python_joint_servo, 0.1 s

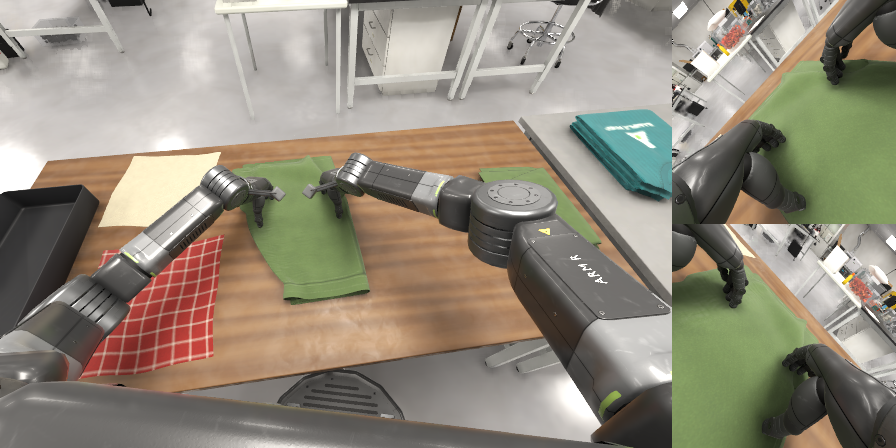R joints 70 0 -102 48 58 -35 39, 589 73 18, 0 0 -100, 87 49 0, 82, tips 15 -2 124, 21 95 126, 4 95 125, -12 95 122, -27 95 107. L joints 31 35 -39 86 26 -60 32, 544 254 19, 0 0 -100, -100 2 0, 82, tips 14 2 125, 21 -95 126, 4 -95 125, -13 -96 122, -28 -96 107. Torso joints 368. Base. Head 6 54. Camera 67 9 650, 58 6 -82, 10 -100 0
right.servo_j([1.215, -0.006, -1.774, 0.838, 1.008, -0.619, 0.672])
right.gripper.move(0.082)
right.move_thumb(0.015, -0.002, 0.124)
right.move_index(0.021, 0.095, 0.126)
right.move_middle(0.004, 0.095, 0.125)
right.move_ring(-0.012, 0.095, 0.122)
right.move_little(-0.027, 0.095, 0.107)
left.servo_j([0.538, 0.609, -0.679, 1.499, 0.456, -1.042, 0.560])
left.gripper.move(0.082)
left.move_thumb(0.014, 0.002, 0.125)
left.move_index(0.021, -0.095, 0.126)
left.move_middle(0.004, -0.095, 0.125)
left.move_ring(-0.013, -0.096, 0.122)
left.move_little(-0.028, -0.096, 0.107)
torso.move(0.368)
base.move(0.000, 0.000, 0.000)
head.move(0.100, 0.948)

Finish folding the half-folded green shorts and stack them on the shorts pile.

right.servo_j([1.202, -0.021, -1.773, 0.807, 1.015, -0.608, 0.655])
right.move_middle(0.004, 0.096, 0.125)
right.move_ring(-0.012, 0.096, 0.122)
right.move_little(-0.028, 0.097, 0.106)
left.servo_j([0.535, 0.601, -0.682, 1.480, 0.451, -1.027, 0.557])
left.gripper.move(0.081)
left.move_little(-0.028, -0.096, 0.106)
